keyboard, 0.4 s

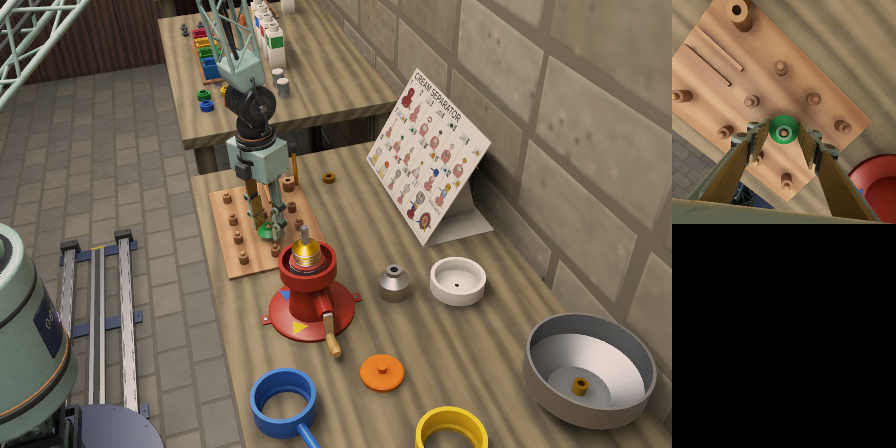R -208 940 1182, 0 100 0, 78 0 -63, 56. Camera 974, -3 62 78, 100 4 0

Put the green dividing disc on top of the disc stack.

> r22 x4
